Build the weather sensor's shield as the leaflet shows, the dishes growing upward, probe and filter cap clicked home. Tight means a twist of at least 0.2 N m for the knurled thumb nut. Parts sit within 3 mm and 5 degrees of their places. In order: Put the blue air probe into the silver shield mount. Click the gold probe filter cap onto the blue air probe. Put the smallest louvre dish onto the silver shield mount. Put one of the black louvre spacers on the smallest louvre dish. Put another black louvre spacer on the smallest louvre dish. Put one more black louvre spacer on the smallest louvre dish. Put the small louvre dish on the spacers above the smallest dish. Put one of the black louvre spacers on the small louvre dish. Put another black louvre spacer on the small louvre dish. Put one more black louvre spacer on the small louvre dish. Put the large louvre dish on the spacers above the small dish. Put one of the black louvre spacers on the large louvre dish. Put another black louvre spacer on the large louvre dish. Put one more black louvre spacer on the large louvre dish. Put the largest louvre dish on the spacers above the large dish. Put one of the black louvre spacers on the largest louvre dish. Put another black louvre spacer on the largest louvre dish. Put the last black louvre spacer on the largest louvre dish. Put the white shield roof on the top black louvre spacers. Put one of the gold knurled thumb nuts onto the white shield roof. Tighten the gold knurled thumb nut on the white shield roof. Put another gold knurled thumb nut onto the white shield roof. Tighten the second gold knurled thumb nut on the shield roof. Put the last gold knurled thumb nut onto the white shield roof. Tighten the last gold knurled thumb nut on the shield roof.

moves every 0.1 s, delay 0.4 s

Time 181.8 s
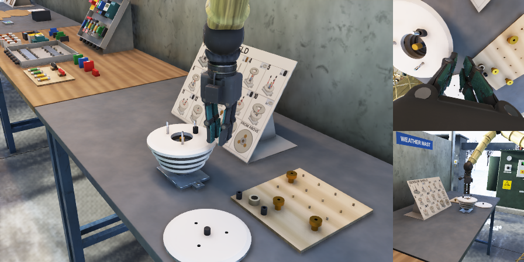C526 R515606455500600500590500457017e513456378

R504516494500498499500
R501508498
R499503500
R499500500
hold
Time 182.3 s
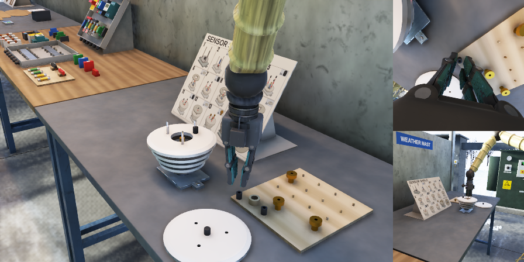C526 R524623443500600500595500470017e518467375

hold
R499500500
R499504500
R499508500
R499511501
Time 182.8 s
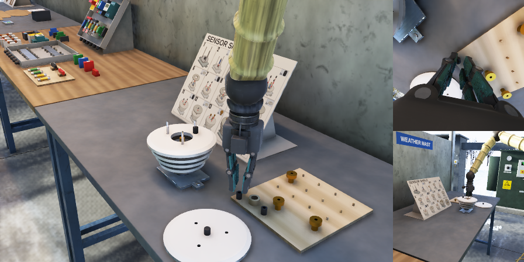C526 R524624443500600500596499470017e518467376

R499511500e503510504
R500508500e502508502
R500505500500500500500
hold
hold
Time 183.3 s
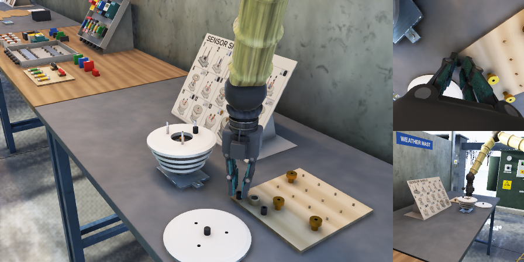C526 R524629443500600500596499470017e518470378

R499499500500500500483
hold
hold
hold
hold
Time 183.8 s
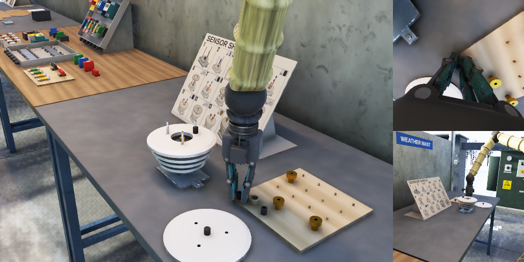C526 R524630443500600499596500471015e519471379

hold
R500494500
R499487501
R496475503
R492465505e493478488
R484458511e490474492
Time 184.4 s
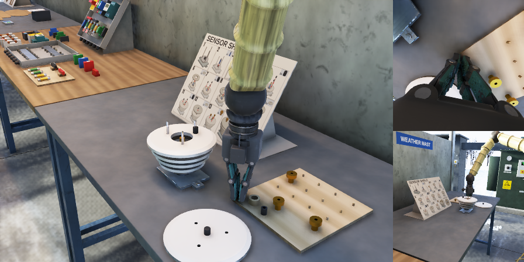C526 R524629443500600500596500470007e519470378

R477457517499500499500e487471501
R470459524e485470512
R465462529499500499500e484471519
R461466531e483473524
R460468531499500499500e482475526
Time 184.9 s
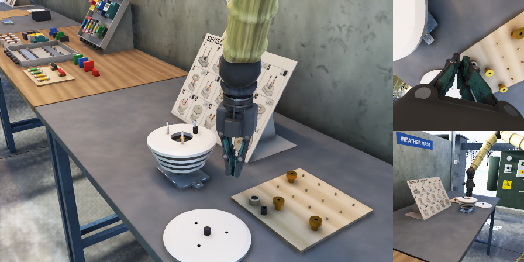C526 R518611448501600500595499470007e514458375

R458470532e481476528
R458473532500500499500e480479529
R461482531500500499500e482484531
R466492527e484491532
R475504520500500500500e489498530
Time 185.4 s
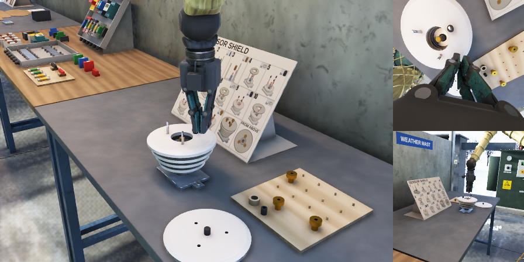C526 R497592464504600498595496470007e504442388

R484514513e495505526
R492517507e499508520
R497516502e500507514
R499510500e500505507
R499505499e501503503
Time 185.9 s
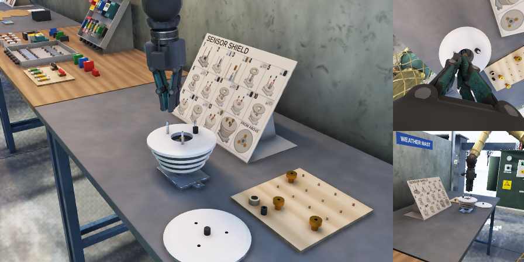C526 R481590477505600498595494470007e496438405

Re500501501
hold
hold
hold
R500501501
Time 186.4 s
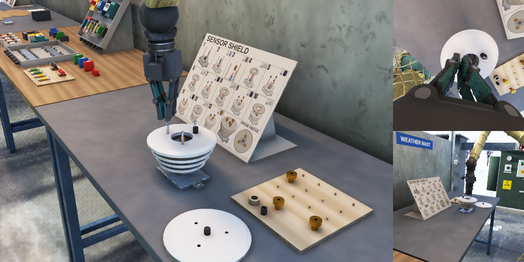C526 R480595477505600498595495470007e496440409

R500503501
R499505500
R499506500
R498509500
R499512500e502507508
R500513500501499502500e508512501
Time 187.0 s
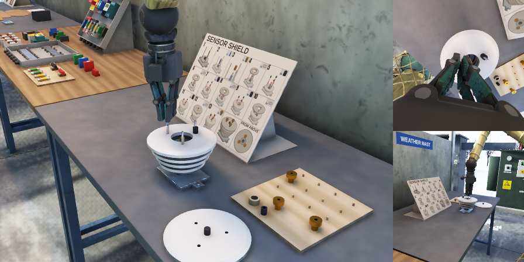C526 R480597477505600498595495470007e496441410

R501512500501499504500e514516492
R501509499501500504500e512513492
R501506499e506507497
R500503500
R499502500
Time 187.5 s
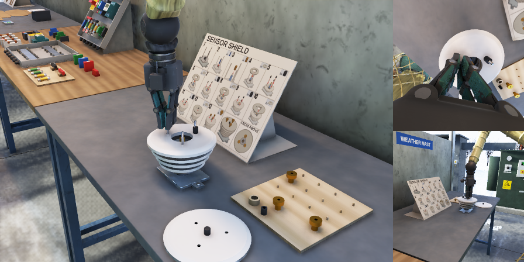C526 R480603477502600499596497471007e498446411

hold
R500500500
hold
hold
R499500500500500500510
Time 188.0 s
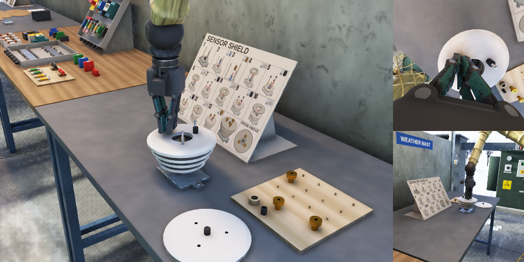C526 R481605477501600499596499471007e500448411

hold
hold
hold
R500499500
R500493500
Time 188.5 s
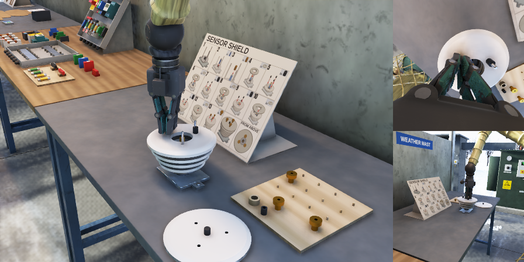C526 R481605477500600499596499471017e500448411

R500486500
R501477498500501500500
R504471495500502500507e501486473
R514474487500506500500e504489466
R524484479500510500500e506493464
R534499471500513500500e509500465
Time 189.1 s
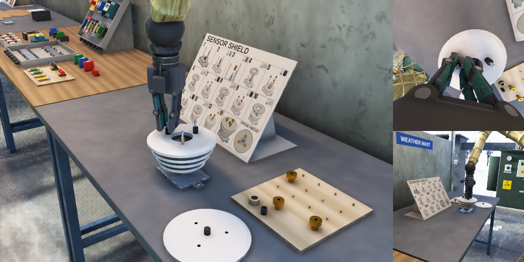C526 R481601477500600499596499471017e499445407

R540511465500515500500e512506467
R543519462500516500500e513510471
R543523462500517500500e512513475
R543526462499517499500e512515476
R543526461499517499500
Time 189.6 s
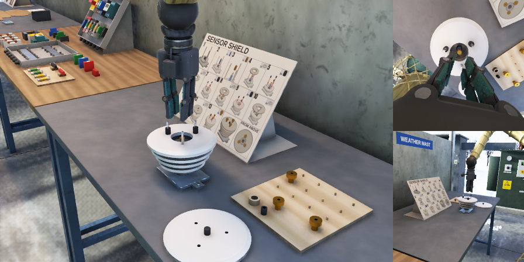C526 R493593466500600500589500455024e504443388

R544526461500517499500
R543526462500516499500e511519478
R539527465499515500500e512522480
R534528470499513500500e511522486
R524526479500509499500e508518495
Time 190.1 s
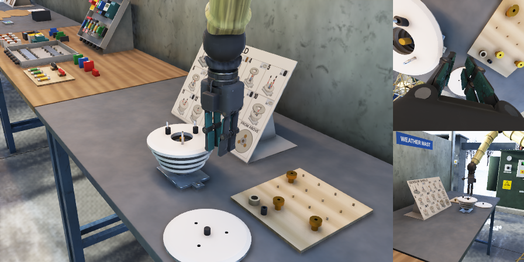C526 R517606445500600500571500429024e511452374

R514522488500506499500e506514502
R506514495e504508505
R501507499e502504505
R499502500500500499500e500501503
hold
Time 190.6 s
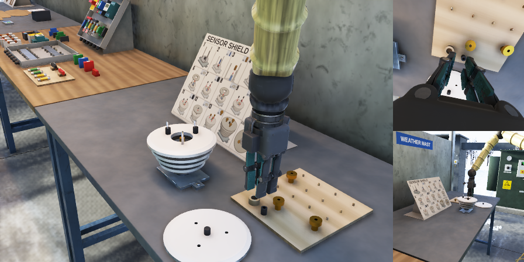C526 R535621430499600500553500415024e516463367

R499499500
hold
hold
R499503500
R499508500
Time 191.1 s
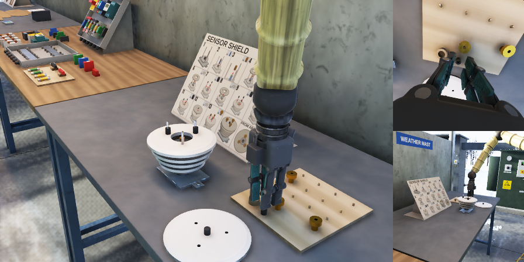C526 R536624429500600500551499414024e517464368

R499512500
R499512500
R500508501
R500504500
R499501500
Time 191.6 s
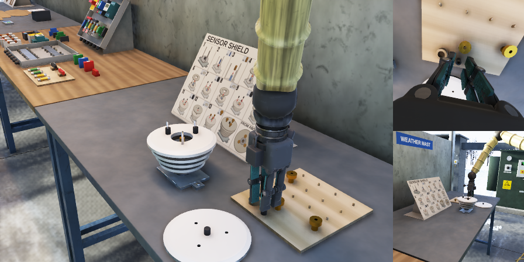C526 R536626429500600499551499414024e518466370

hold
hold
R499499500500500500476
hold
hold
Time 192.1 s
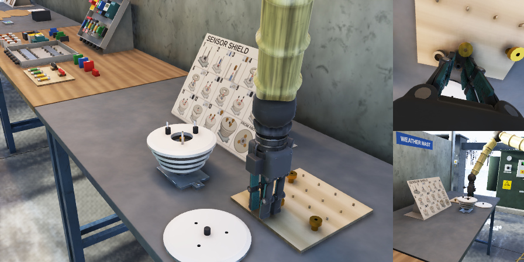C526 R536630429500600499551499414024e518468372

hold
hold
hold
R500494500e499497496
R499488501e498494493
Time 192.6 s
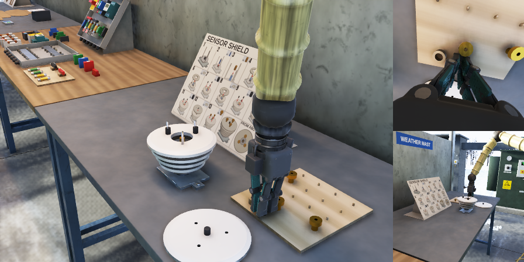C526 R536630429500600500551499414007e518468372

R496480503e495487493
R491474506e492480497
R482469513499500499500e489475504
R473467520
R466468526498500500500
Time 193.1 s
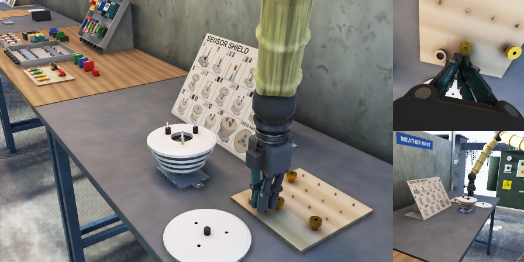C526 R536625429500600500551500414007e517464369

R461469530e483471527
R460471531499500500500e482473527
R460472530499500500500e481474526
R459472530499500500500e481476525
R459472531499500500500e480477523
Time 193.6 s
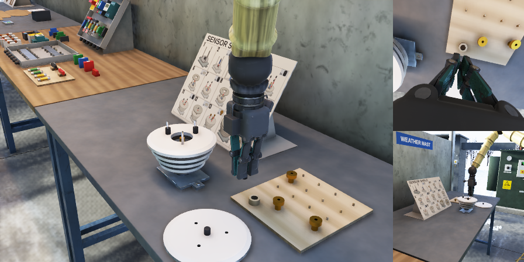C526 R521609440501600498551497414007e509449378

R462475529499500500500e481481523
R466480526499500500500e483485521
R473490520e488492520
R482501513499500500500e493499518
R490508508
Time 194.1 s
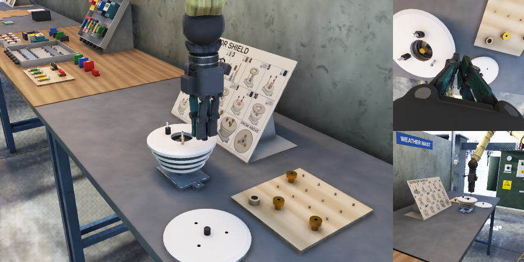C526 R499594456503600496551495414007e497435393

R496510504
R499508501
R500504500
hold
R499500500
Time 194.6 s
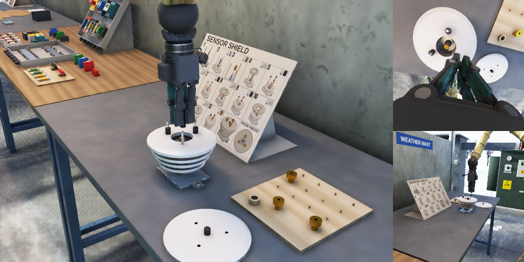C526 R490594463503600494551494414007e493434403

hold
hold
R500501500
R500503500
R499504500
